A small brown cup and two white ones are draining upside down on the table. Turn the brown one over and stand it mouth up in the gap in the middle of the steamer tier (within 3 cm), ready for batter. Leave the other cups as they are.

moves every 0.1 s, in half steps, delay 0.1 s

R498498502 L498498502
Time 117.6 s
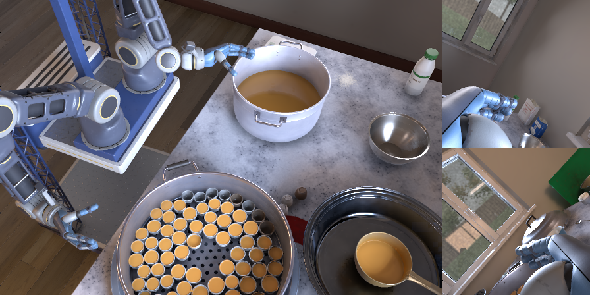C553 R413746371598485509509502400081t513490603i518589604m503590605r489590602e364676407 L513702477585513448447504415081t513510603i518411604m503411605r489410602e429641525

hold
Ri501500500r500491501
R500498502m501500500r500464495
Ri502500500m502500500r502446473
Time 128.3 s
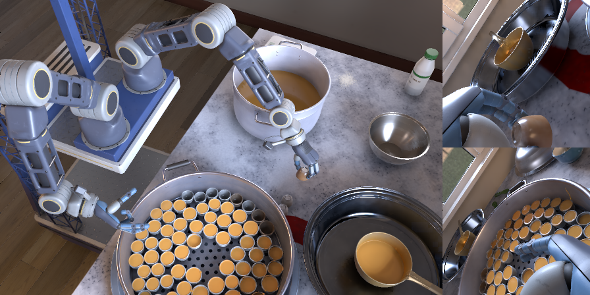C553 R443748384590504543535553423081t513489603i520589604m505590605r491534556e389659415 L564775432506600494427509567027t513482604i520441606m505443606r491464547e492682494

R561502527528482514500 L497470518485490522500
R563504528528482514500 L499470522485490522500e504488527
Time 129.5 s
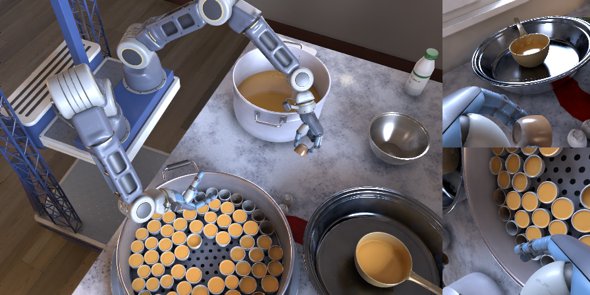C553 R489752405571490570526596487081t513489603i520589604m505590605r491534556e419664411 L562760444465585462414487549027t513482604i520441606m505443606r491464547e496677513

R592506544527500520500 L496478526485490520500
R592506544525500522500 L496480528487490520500
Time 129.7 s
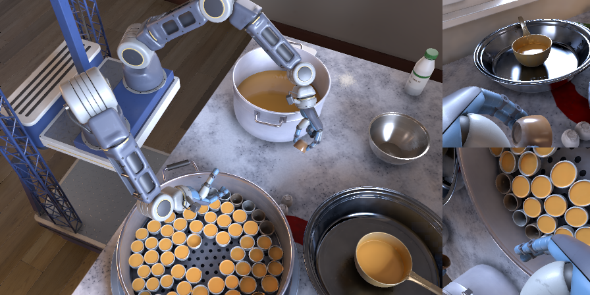C553 R499753409571487569520598498081t513489603i520589604m505590605r491534556e426666411 L561758447460580456413482547027t513482604i520441606m505443606r491464547e496677516

R592504546523502522500 L494480525487490522500
R590502548519504523500 L494480525487490522500
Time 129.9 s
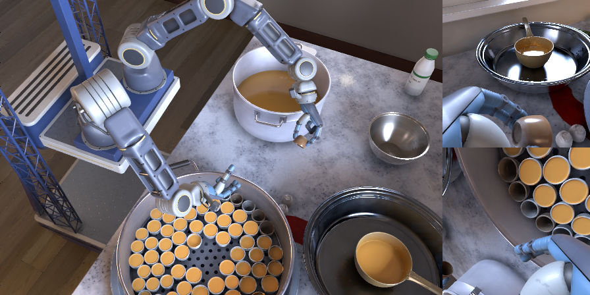C553 R509754414572486568512599508081t513489603i520589604m505590605r491534556e432669412 L561755449456575450413478544027t513482604i520441606m505443606r491464547e497676519

R587500552517504525500 L494480523487490520500
R584498557514504526500 L496482524487492518500
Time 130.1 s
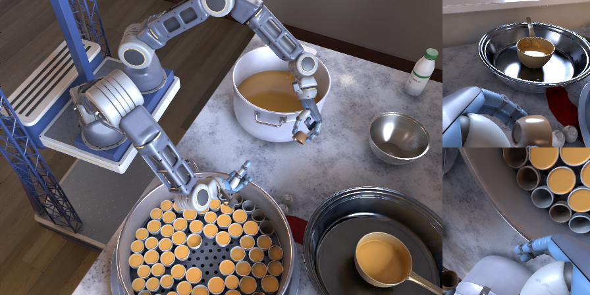C553 R519754419574487566504599515081t513489603i520589604m505590605r491534556e439671414 L560753452452568445414473542027t513482604i520441606m505443606r491464547e497676521

R582492563512504528500 L497484522489492517500
R575488566510502528500 L497486518490492515500
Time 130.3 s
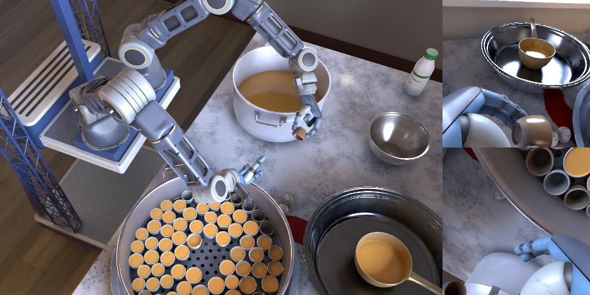C553 R529754425576491565494598521081t513489603i520589604m505590605r491534556e445672417 L560751454449562440414469541027t513482604i520441606m505443606r491464547e497676524

R565486566508502527500 L496486516492494513500
R553486563506502525500 L496490514492496511500
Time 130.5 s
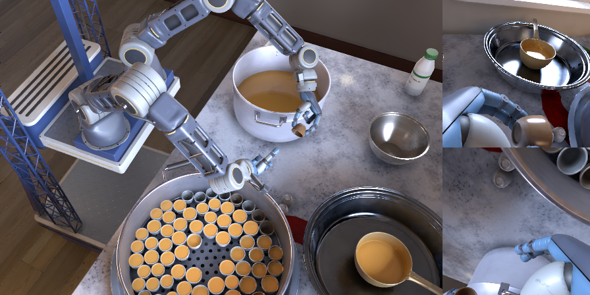C553 R539753433577498564482595525081t513489603i520589604m505590605r491534556e453673424 L560749456447555436415465539027t513482604i520441606m505443606r491464547e497676527

R541486553505500519500 L496490512493496509500
R529488539504500513500 L497492510495496507500
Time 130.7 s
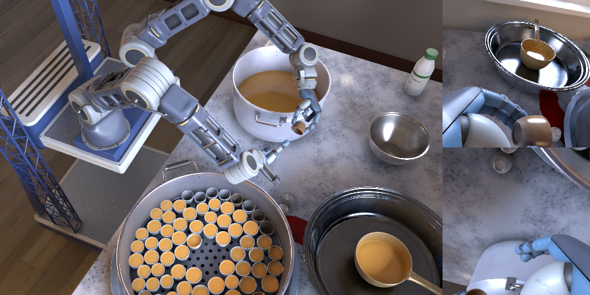C553 R543752438577502564475593527081t513489603i520589604m505590605r491534556e455673427 L559749457446552434416463539027t513482604i520441606m505443606r491464547e497676527

R515492520501500508500
hold
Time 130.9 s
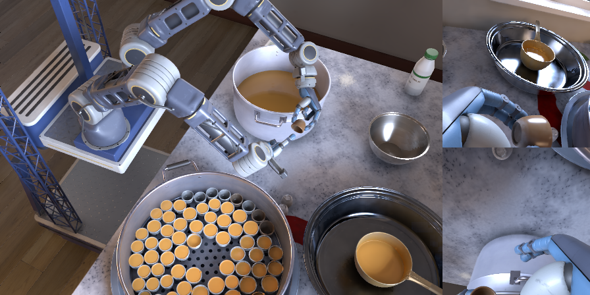C553 R547751443577505564470591529081t513489603i520589604m505590605r491534556e458673430 L559748458446549432416461538027t513482604i520441606m505443606r491464547e497676528

R498498502500500500500
hold
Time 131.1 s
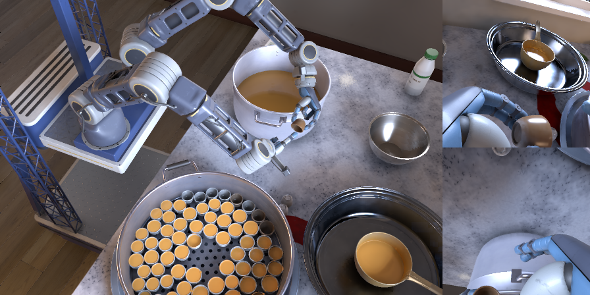C553 R548751444577507564469591528081t513489603i520589604m505590605r491534556e458673431 L559748458446549432416461538027t513482604i520441606m505443606r491464547e497676528

R500496502t500505501i500493501m500494500
R512494514500496498500t500512501i500487501m500488500
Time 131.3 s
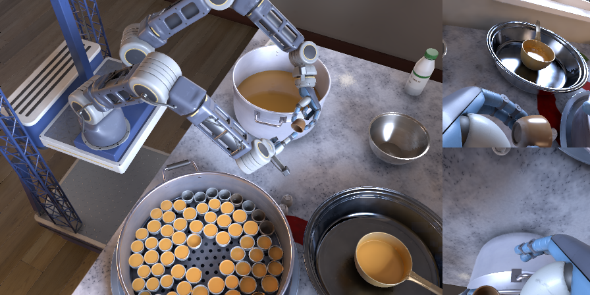C553 R548751444577506564469591528081t513489603i520589604m505590605r491534556e458673431 L559748458446549432416461538027t513482604i520441606m505443606r491464547e497676528

R526490530500494498500t500508501i500491501m500488500 L498498502
R532488541500492498500t500506500i500496500m500495500
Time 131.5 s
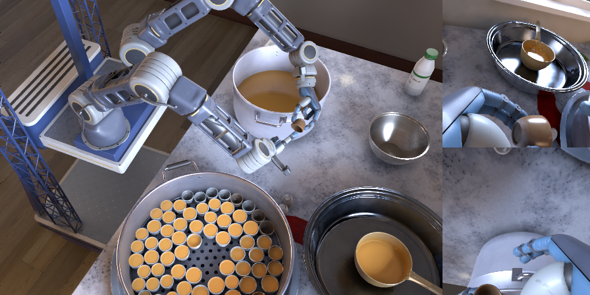C553 R549751445576506565469591528076t513494604i520582605m505584605r491534556e459673431 L559748458446549432416461538027t513482604i520441606m505443606r491464547e497676528

R532486543500494498500t500505500i500497500m500496500
R527490538500496500500t500509501i500496500m500497500r500500499
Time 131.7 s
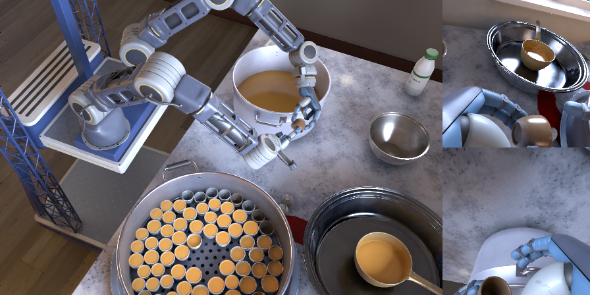C553 R552749449574505567469591527066t513499605i520578606m505578605r491534556e461675433 L559748458446549432416461538027t513482604i520441606m505443606r491464547e497676528

R518492529t500503500i500498500m500498500r501500500
R508494515t500510500i500496500m500495500r500500499
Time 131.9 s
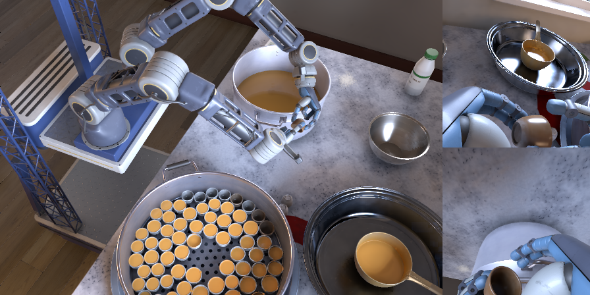C553 R556748454573505568468591527058t513504605i520575606m505576605r491534555e463676435 L559748458446549432416461538027t513482604i520441606m505443606r491464547e497676528

Rt500498500i500501500m501500500r500500501
Rt500497500i500501500m500501500
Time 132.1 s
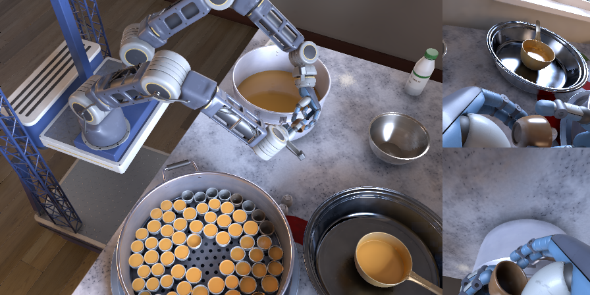C553 R557748455573505568468591527056t513506605i520575606m505575605r492534555e464676435 L559748458446549432416461538027t513482604i520441606m505443606r491464547e497676528

Rm500502500
hold
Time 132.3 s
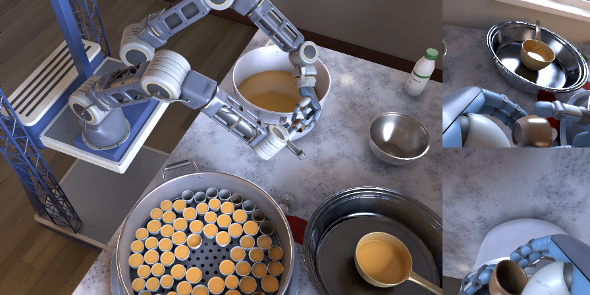C553 R557748455573505568468591527057t513506605i520575606m506575605r492534556e464676436 L559748458446549432416461538027t513482604i520441606m505443606r491464547e497676528

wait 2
R496496499
hold
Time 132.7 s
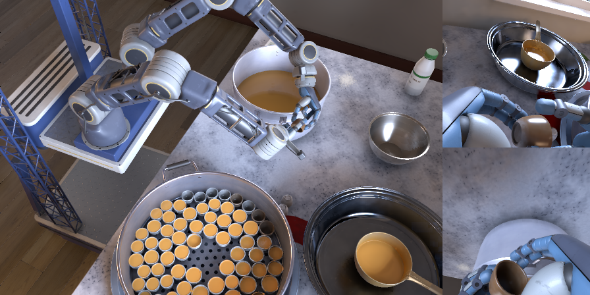C553 R557748455573505568468591527060t513503605i520575606m505575605r492534556e463676436 L559748458446549432416461538027t513482604i520441606m505443606r491464547e497676528

hold
hold
